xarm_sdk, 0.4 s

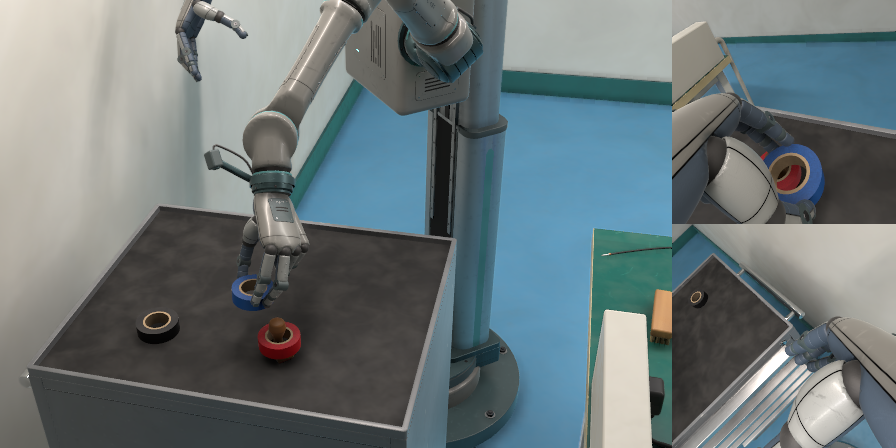R 457 25 246, -33 76 -57, 85 -2 -52, 93, tips 15 -10 122, 21 103 119, 4 105 123, -13 105 119, -28 101 98. L 593 539 99, 40 2 -91, 6 -100 0, 53, tips 15 -12 122, 25 -80 123, 6 -81 123, -8 -28 65, -16 -31 56. Camera 903 1528 873, -34 -76 -55, -90 43 -3
right.set_servo_cartesian([457.2, 25.3, 245.6, -137.5, -39.7, 58.3])
right.set_gripper_position(850)
right.move_thumb(14.8, -9.7, 122.0)
right.move_index(21.3, 103.4, 119.1)
right.move_middle(3.9, 105.1, 122.9)
right.move_ring(-12.6, 105.4, 119.5)
right.move_little(-28.4, 101.5, 98.4)
left.set_servo_cartesian([593.4, 538.5, 99.4, 179.7, -23.8, 3.5])
left.set_gripper_position(488)
left.move_thumb(15.0, -12.4, 122.2)
left.move_index(24.6, -80.2, 123.2)
left.move_middle(6.2, -81.4, 123.4)
left.move_ring(-7.6, -28.2, 64.7)
left.move_little(-16.5, -30.9, 56.5)

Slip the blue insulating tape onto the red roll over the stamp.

right.set_servo_cartesian([457.1, 25.3, 245.7, -137.6, -39.7, 58.3])
left.set_servo_cartesian([575.5, 585.0, 99.6, 180.1, -24.0, 6.5])
left.set_gripper_position(351)
left.move_thumb(15.5, -31.4, 118.2)
left.move_index(23.2, -70.4, 121.9)
left.move_middle(6.0, -68.9, 120.5)
left.move_ring(-7.9, -28.4, 63.9)
left.move_little(-16.1, -30.6, 57.6)
